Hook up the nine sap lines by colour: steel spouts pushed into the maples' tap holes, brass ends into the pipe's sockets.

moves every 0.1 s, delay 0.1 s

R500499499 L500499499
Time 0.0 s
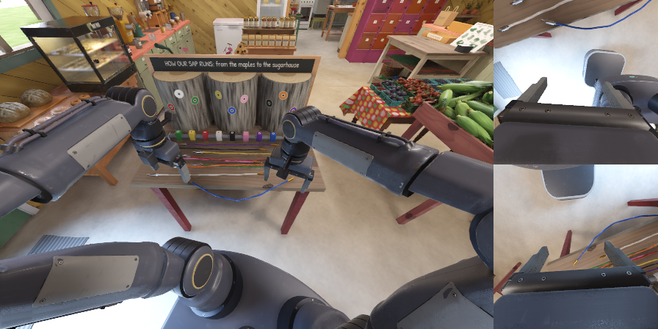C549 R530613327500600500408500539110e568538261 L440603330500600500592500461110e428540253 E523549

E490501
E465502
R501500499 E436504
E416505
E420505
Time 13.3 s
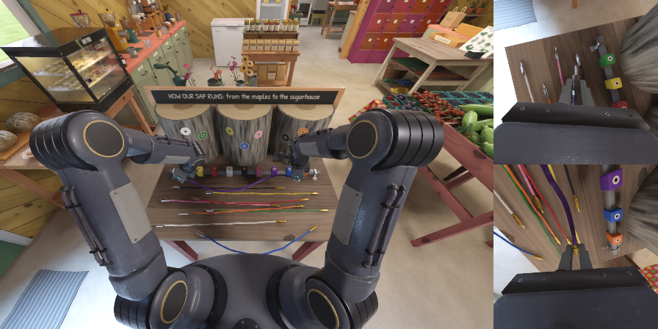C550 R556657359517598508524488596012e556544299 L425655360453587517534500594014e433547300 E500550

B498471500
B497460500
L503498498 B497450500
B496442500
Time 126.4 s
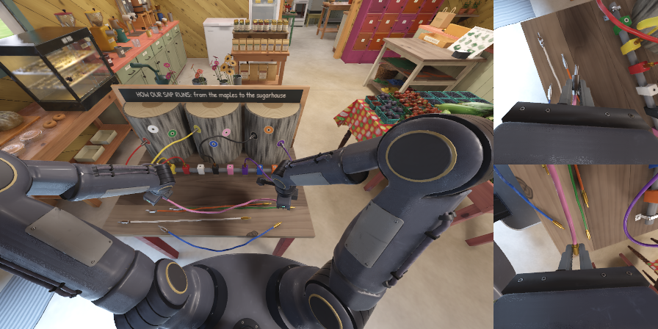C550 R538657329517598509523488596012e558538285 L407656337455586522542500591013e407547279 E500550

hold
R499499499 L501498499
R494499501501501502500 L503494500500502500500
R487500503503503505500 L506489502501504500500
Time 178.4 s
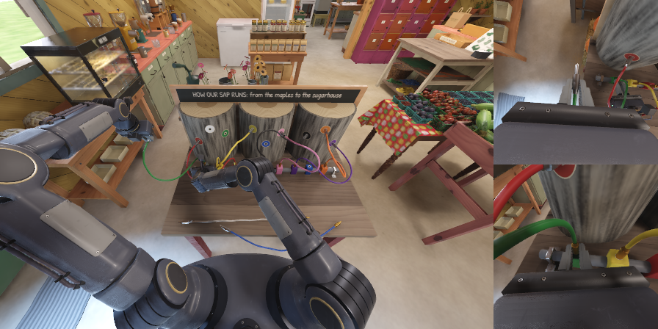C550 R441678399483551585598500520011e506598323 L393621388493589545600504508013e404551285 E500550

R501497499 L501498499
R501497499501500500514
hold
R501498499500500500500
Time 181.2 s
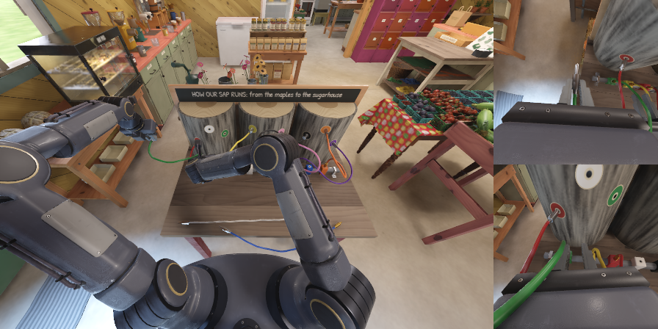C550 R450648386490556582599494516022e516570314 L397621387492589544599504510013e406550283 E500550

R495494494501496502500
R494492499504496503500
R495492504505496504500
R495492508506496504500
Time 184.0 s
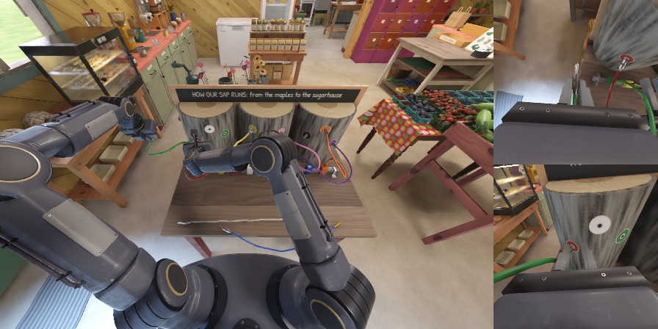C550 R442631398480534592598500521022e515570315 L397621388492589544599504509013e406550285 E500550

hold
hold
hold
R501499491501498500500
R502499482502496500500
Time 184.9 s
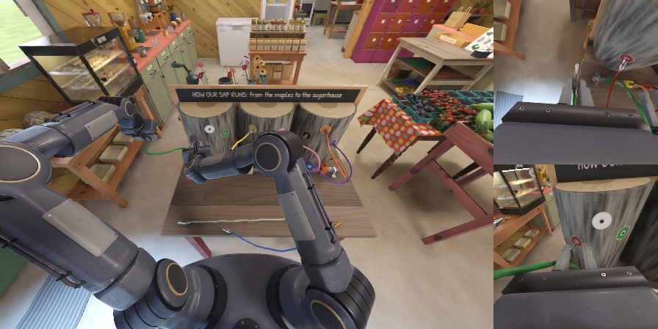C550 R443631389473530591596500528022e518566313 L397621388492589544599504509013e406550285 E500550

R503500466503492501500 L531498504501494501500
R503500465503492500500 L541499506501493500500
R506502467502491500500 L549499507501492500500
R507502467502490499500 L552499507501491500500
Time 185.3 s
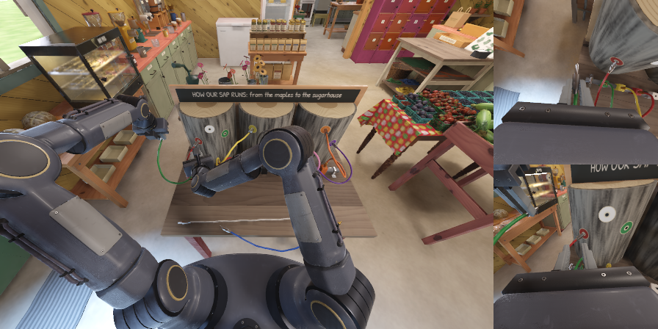C550 R444631375462526589592499540022e521561310 L409621390489589545598504517013e411549288 E500550

R511504466502489498500 L554498508502490500500
R514505465501488497500 L554499508502490500500
R519507465500486496500 L554500508501490500500e524504522
R523509466499484494500 L554499508501490499500
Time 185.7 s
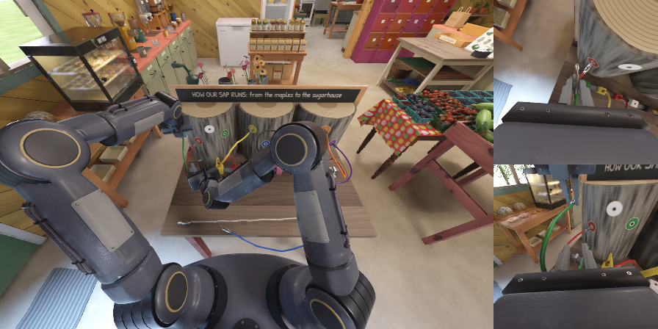C550 R447633360449525582584496554022e527557310 L430621394482588544595503531013e421548295 E500550

R526511468498483493500e531490498 L554499508502490499500
R527512471498484493500e533491498 L554499507502490500500
R526511474498485493500e532494498 L553499507501490500500
R522509477498487494500 L553499508501491500500
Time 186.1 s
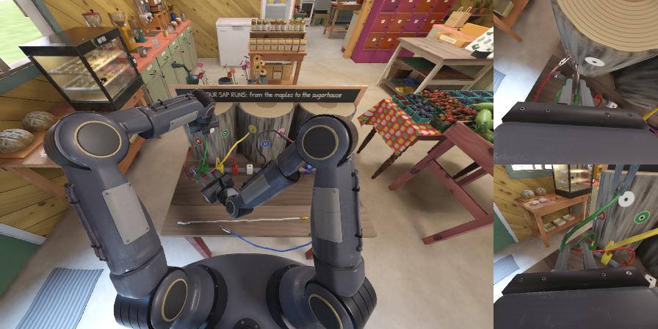C550 R458637347434532568569490572022e539553309 L453621397476587543590502544013e433550304 E500550

R517507483498490495500 L553501509502491500500
R511504488498493497500 L551506509502491499500
R506502493 L545518512501491499500
L534530515501492500500
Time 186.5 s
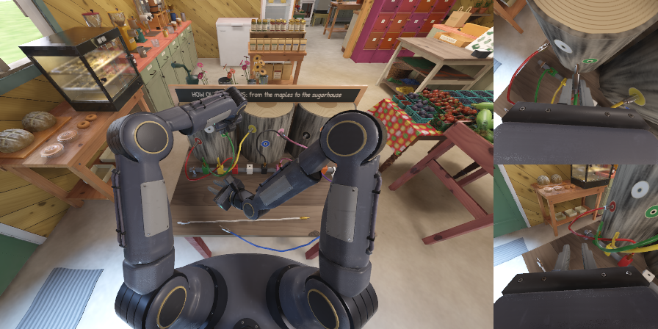C550 R465641340427539556556488582022e549551308 L475622401471587541583501556013e449556313 E500550

L516538516
L503538513501498500500
L496530509
L495520505
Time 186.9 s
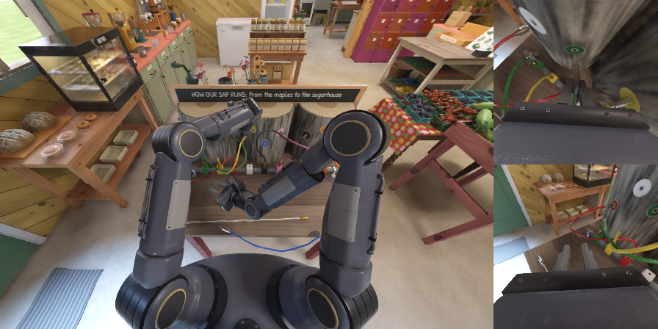C550 R465641339426540555555488582022e550551308 L484637407468586539578501563013e460567321 E500550

L497509502
hold
hold
hold
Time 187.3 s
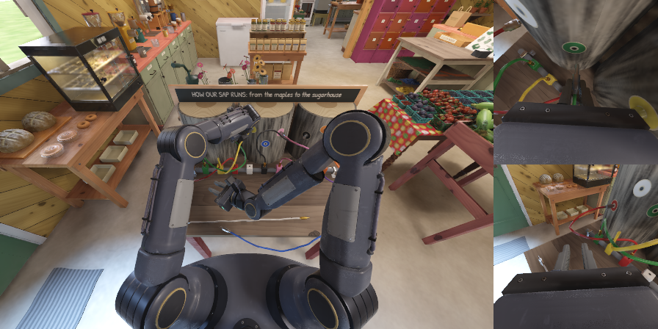C550 R465641339427539555555488582022e550551308 L483643409468586539578501563013e461570323 E500550

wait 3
R498500499
L499498498
hold
hold
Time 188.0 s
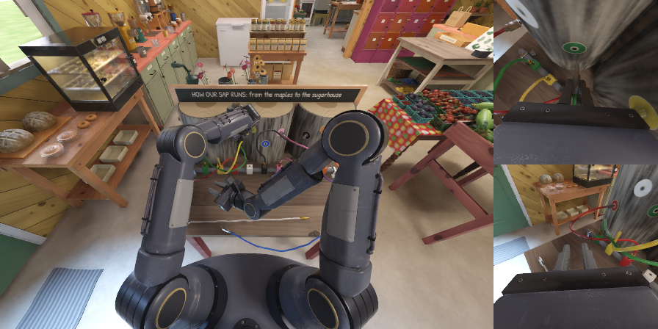C550 R465641339427539555555488582022e549551308 L482642409468586539578501563013e461569323 E500550

L500500499
hold
L495498501500500499500
L490496503e490502503
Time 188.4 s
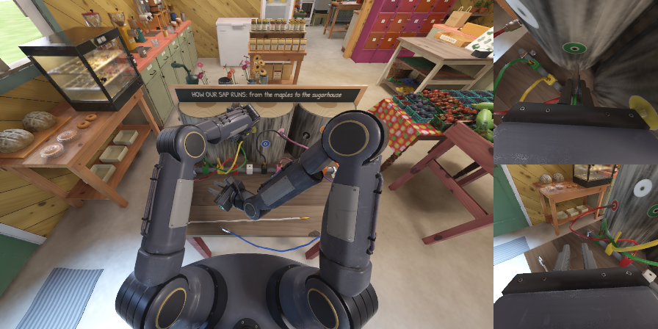C550 R465641339427539555555488582022e549551308 L482642409468586539578501563013e460570323 E500550

L488495505500501499500
L489497506
L491498507
L492499507
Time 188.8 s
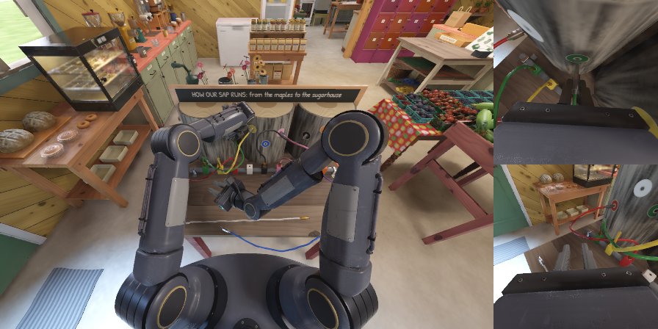C550 R465641339427539555555488582022e549552308 L478641412469587539578500562013e457570324 E500550

L493499506
L493499506501499501500
hold
L496499501
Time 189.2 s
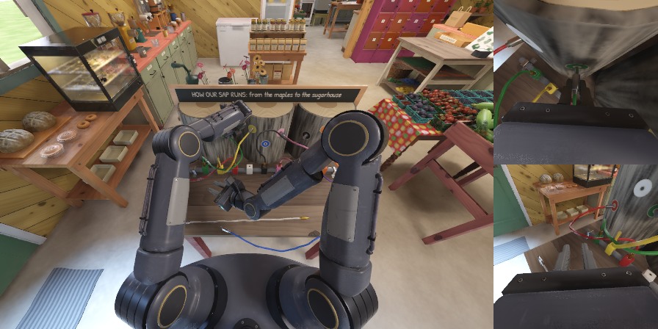C550 R465641339427539555555488582022e549552308 L475641415468586539578500563013e456572325 E500550

L497499499
hold
L497499500
L494499503
L489499506501499501500
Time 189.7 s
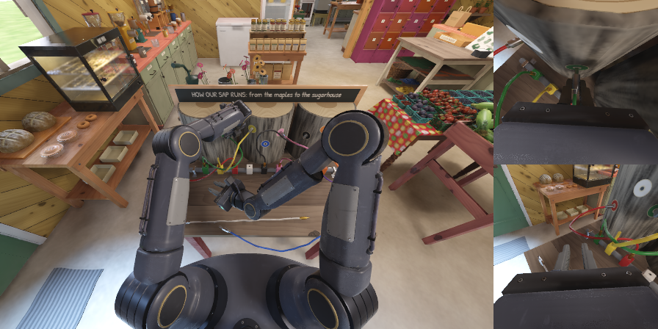C550 R465641339427539555555488582022e549552308 L475641415469586539578500562013e456572325 E500550

L486499509502499502500
L483499511503498502500
L481498511
L479498513503498503500
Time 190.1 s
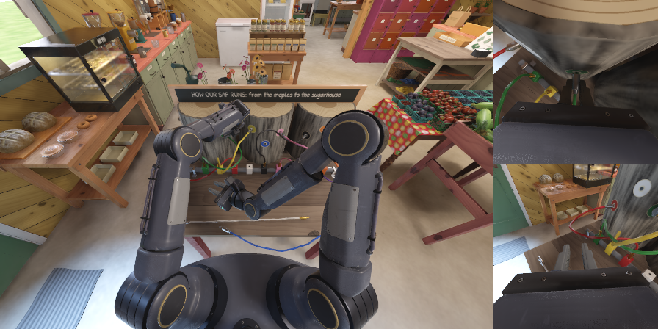C550 R465641340426539555555488582022e549552309 L473642417469586539578500563013e456574326 E500550

L482497510
hold
hold
L492498504502500501500
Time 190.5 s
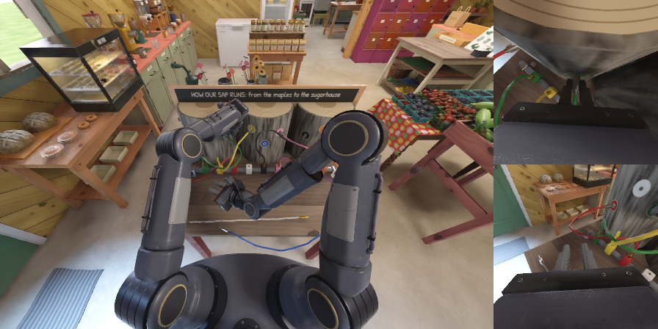C550 R464641340426539555555488582022e548552309 L472642419469587539577500563013e455576328 E500550

L500500499500500500500
L502500498
L501500498500500500513
hold
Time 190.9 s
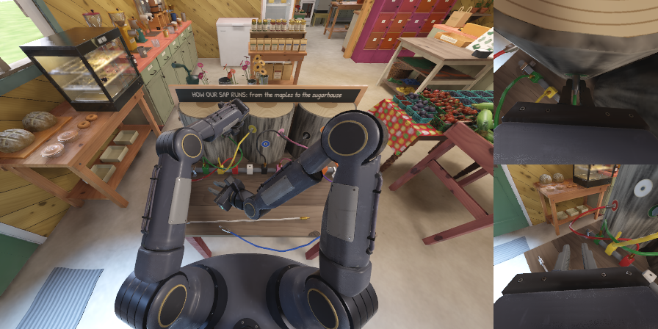C550 R465641340427540555555488582022e549552308 L473642418469587539578500563013e457575327 E500550

hold
L499500499
L500498499
L501495497
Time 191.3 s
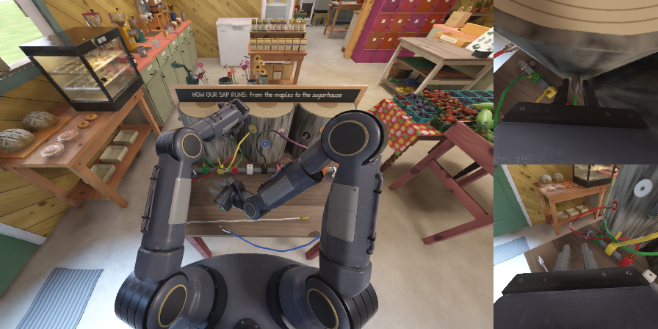C550 R465641339427539555555488582022e549552308 L473642418469587538578500563026e456575326 E500550

L503492495
L504488493
L506484492
L507479490
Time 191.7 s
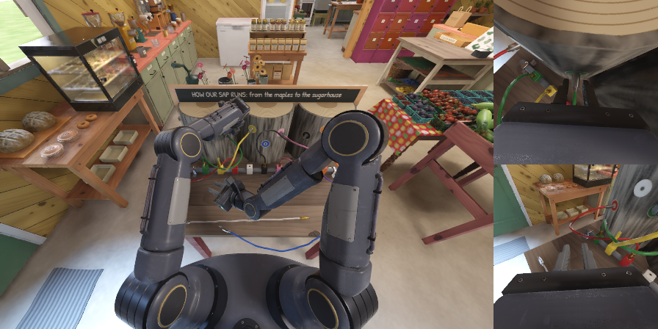C550 R465641339427539555555488582022e549552308 L474639417469587539578499563026e456573325 E500550

L508475489
L509473488
L509474487
L509474487
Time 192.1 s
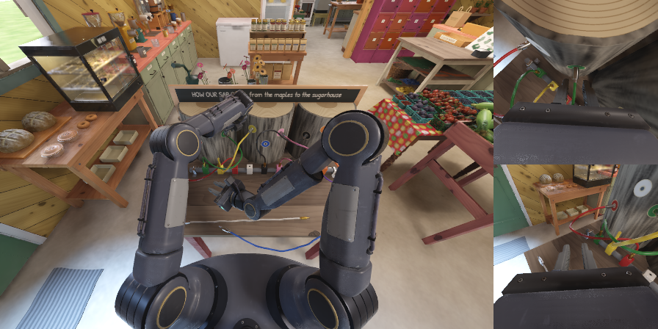C550 R465641339427539555555488582022e549552308 L478629412469587539578499563026e457566321 E500550

L508474487
L504475487500503501500
L498476487500506501500
L485484489500510500500e474484488
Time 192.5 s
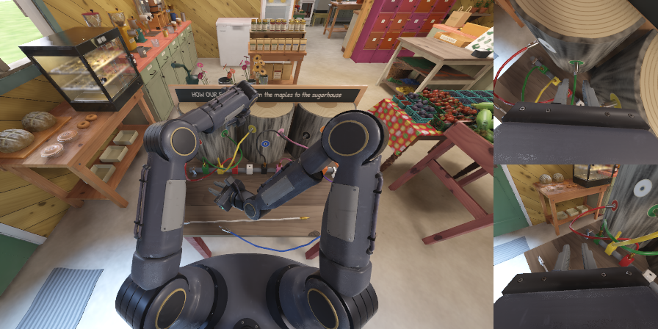C550 R465641339427539555555488582022e549552308 L480620408470587539579500562026e457562318 E500550

L473492491500514500500
L466498492500517500500
L465498492500518500500
L464499492500519500500
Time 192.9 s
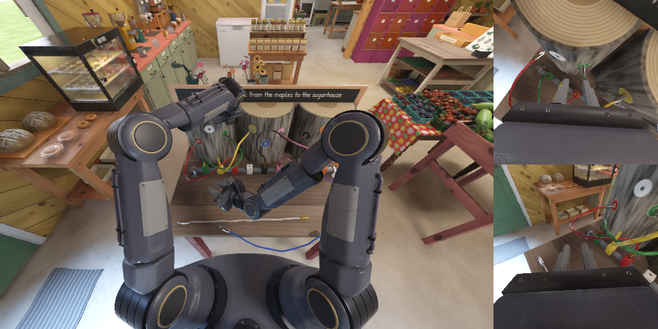C550 R465641339427540555555488582022e549552308 L469615404479587545590500543026e440553309 E500550

L466499492500518500500
L465499492500518500500
L465499492500518500500
L466502492500519500500
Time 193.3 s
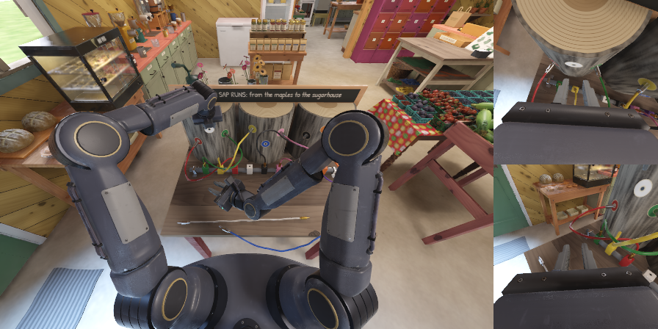C550 R465641339427539555555488582022e550552308 L456615401490587549598500520026e429550303 E500550

L467505493500519500500
L468511495500518500500
L469517497500518500500
L473524498500519500500
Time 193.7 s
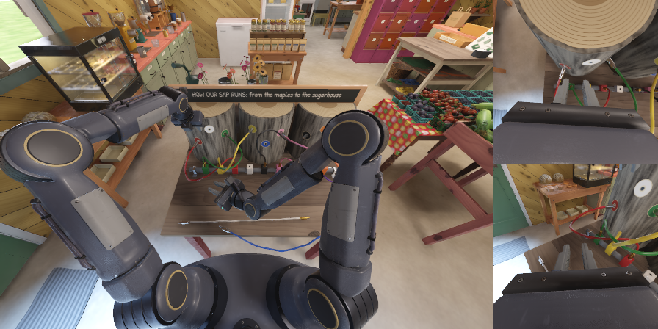C550 R465641339427540555555488582022e550552308 L442618399503587550600500494026e416551296 E500550

L474528499500518500500
L480532504500515500500e475525510
L488533508500511500500e481527515
L497527509500506500500
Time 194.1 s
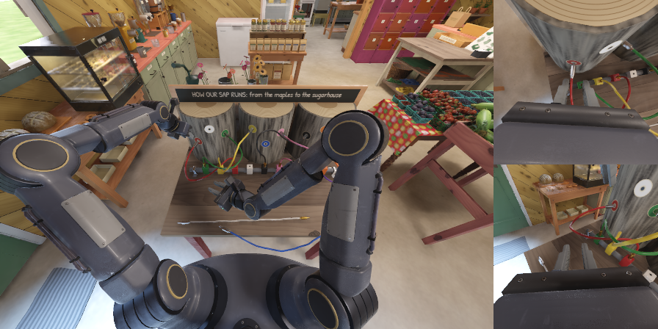C550 R465641339427540555555488582022e550552308 L431632400517587547594499467026e403562299 E500550

L501518507
L502508503
hold
hold
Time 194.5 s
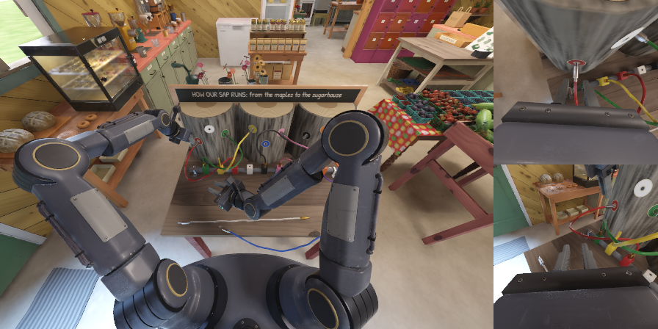C550 R465641339427540555555488582022e550552308 L430638403518587546593499464026e403565302 E500550

hold
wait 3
L502499499
hold
L502499499
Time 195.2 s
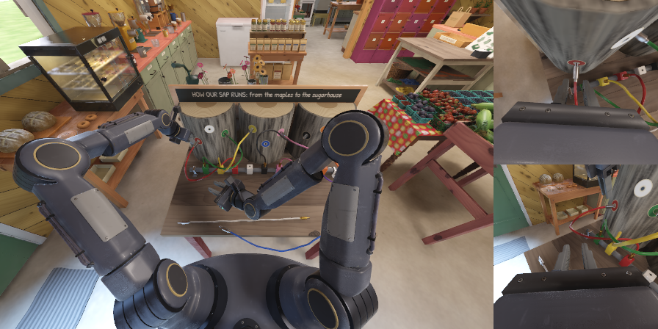C550 R465641339427540555555488582022e550552308 L430638403518587546593500464026e403565302 E500550

hold
hold
L502505502
L503512505
L504516507
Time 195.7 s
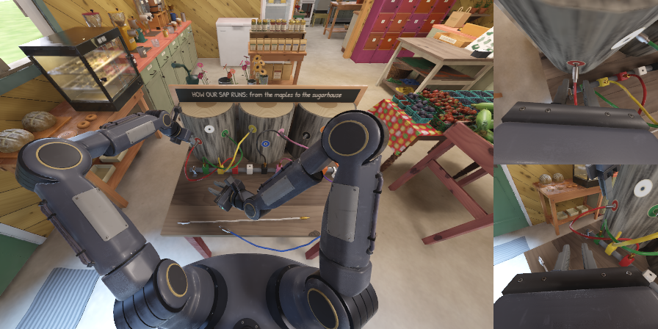C550 R465641339427540555555488582022e550552308 L431641404518587546593499464026e403566304 E500550

L504516507
L504514506
L504512505
L503509504
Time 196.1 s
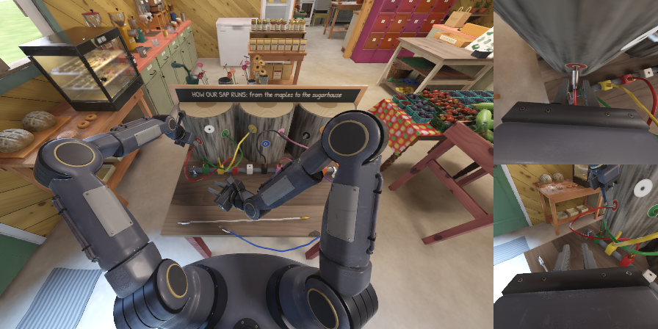C550 R465641339427540555555488582022e550552308 L432647407518587546593499464026e404569307 E500550

L503508504
L502504502
hold
hold
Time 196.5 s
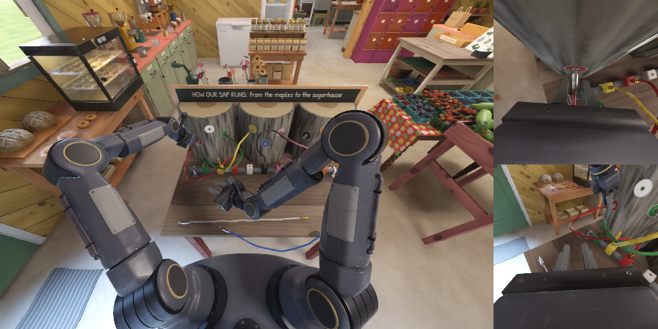C550 R465641339427540555555488582022e550552308 L433650408518587546593499464026e404571309 E500550

L500499499500501500474
hold
L501499499500500500500
hold
hold
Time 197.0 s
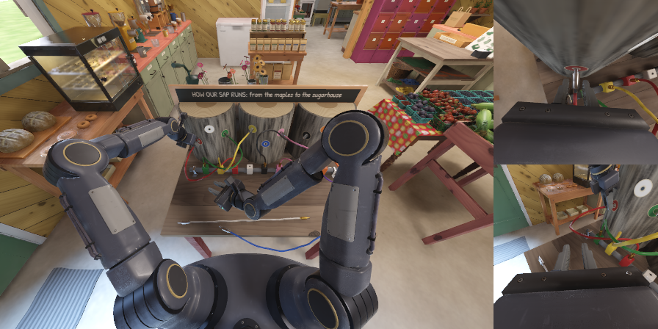C550 R465641339427540555555488582022e550552308 L433650408519587546593499463019e404572309 E500550

hold
hold
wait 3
L504498503501501500500
L507497508502501499500
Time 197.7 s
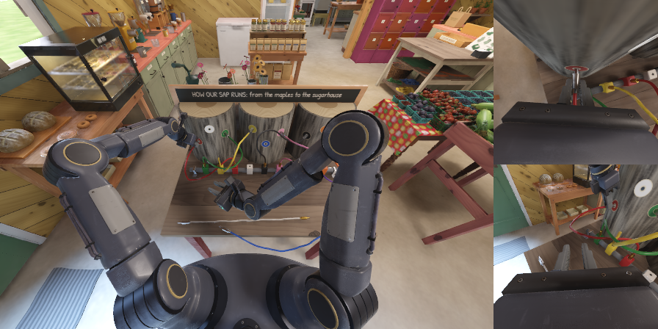C550 R465641339427540555555488582022e550552308 L433650408518587546593500464014e405571309 E500550

L509497512503501499500
L511496513504501499500
L512495515504501498500
L513495515505501498500
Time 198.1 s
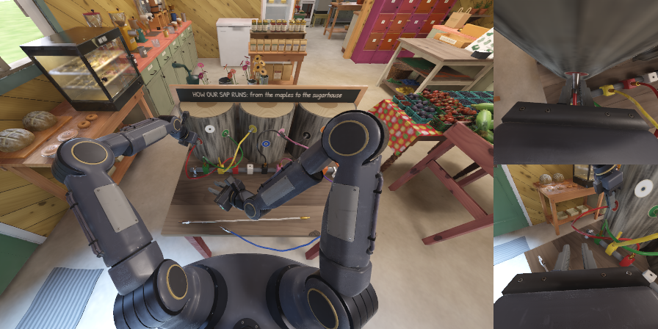C550 R465641340427540555555488582022e550552309 L434650412518587547593500464014e406573312 E500550

L513495516
hold
hold
hold
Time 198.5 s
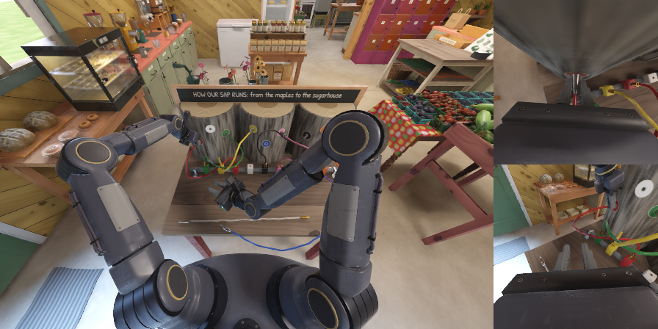C550 R465641340427540555555488582022e551552310 L434649413518587547593500464014e408573314 E500550

L509496510504501498500
L506497504502501498500
L502498500501501499500
L500499496499501500500
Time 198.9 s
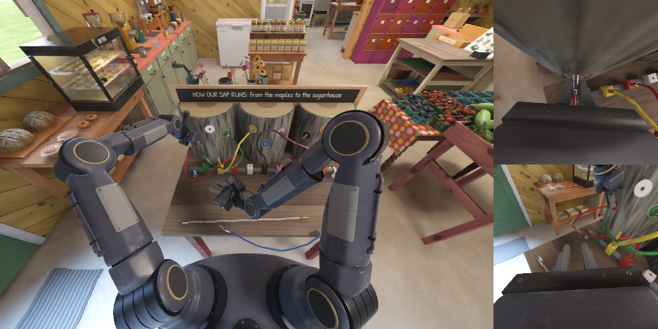C550 R465641340427540555555488582022e550552309 L434649411518587546594500465014e407573312 E500550

L500499495
hold
hold
hold
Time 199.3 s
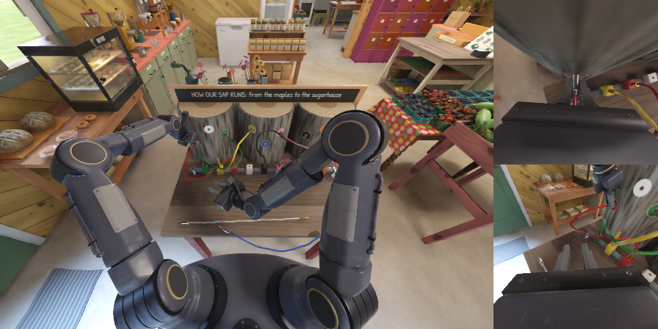C550 R465641339427540555555488582022e550552308 L433649411518587546593500464014e406572311 E500550

R504500498500499499500 L501499497499500500512
R507502497499499498500 L502499499
R511504497498498496500 L502498499500500500500
R514506496497498495500
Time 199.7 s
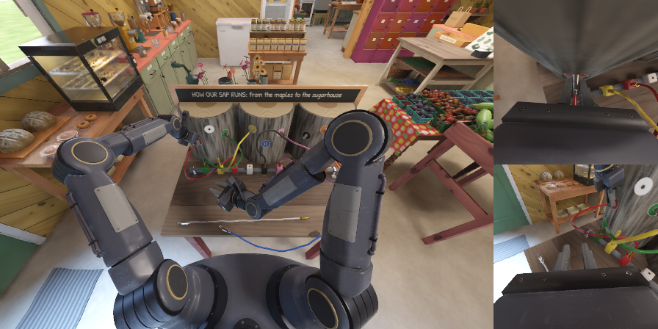C550 R467642339427542554554488583022e551551308 L433649411518587546593500465015e406573311 E500550

R519507496495497493500 L500495497
R521508495494496492500 L499493496500501500497
R524509494494496491500 L498487493
R525510493494495491500 L497481490500500500500
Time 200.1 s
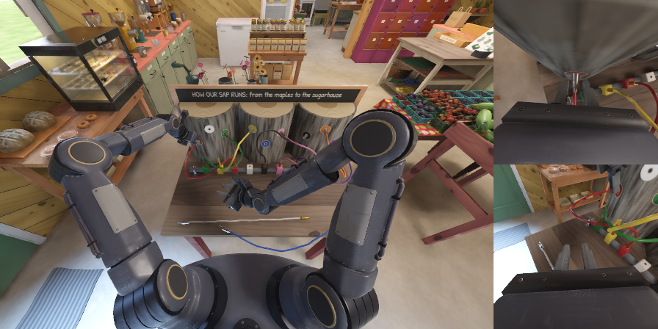C550 R474645337429553547549488587022e557549304 L433647410518587546593500464026e406572311 E500550

R525510493495495491500 L495472485
R526510494495495491500 L493463480
R526510493494495490500 L491456476e494478473
R526510493494495490500 L491452473e495477470
